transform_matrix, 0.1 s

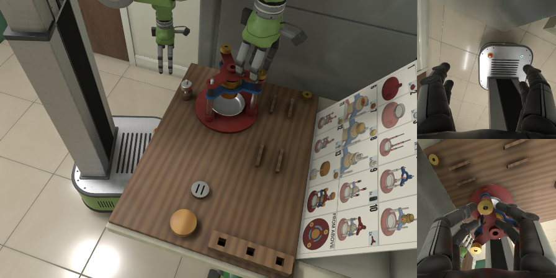R 454 -266 1030, 0 0 -100, -58 -82 0, 33, tips 19 -24 147, 18 25 147, -18 24 147, -18 -24 147. L 208 161 696, 0 0 -100, 0 -100 0, 126, tips 18 74 147, 18 -74 147, -18 -74 147, -18 74 147. Base. Camera 303 -825 1526, 6 58 -81, 100 -2 6
right matrix: 0.816 -0.579 -0.001 0.454 -0.579 -0.816 0.001 -0.266 -0.001 0.000 -1.000 1.030; gripper: 0.033; thumb: 0.019 -0.024 0.147; index: 0.018 0.025 0.147; middle: -0.018 0.024 0.147; ring: -0.018 -0.024 0.147
left matrix: 1.000 0.000 -0.002 0.208 0.000 -1.000 0.000 0.161 -0.002 0.000 -1.000 0.696; gripper: 0.126; thumb: 0.018 0.074 0.147; index: 0.018 -0.074 0.147; middle: -0.018 -0.074 0.147; ring: -0.018 0.074 0.147
base: 0.000 0.000 0.000

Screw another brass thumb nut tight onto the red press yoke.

right matrix: 0.813 -0.583 0.000 0.454 -0.583 -0.813 -0.001 -0.266 0.000 0.001 -1.000 1.031; gripper: 0.031; thumb: 0.019 -0.021 0.147; index: 0.018 0.021 0.147; middle: -0.018 0.021 0.146; ring: -0.018 -0.021 0.147
left matrix: 1.000 0.000 -0.001 0.208 0.000 -1.000 0.000 0.161 -0.001 0.000 -1.000 0.696
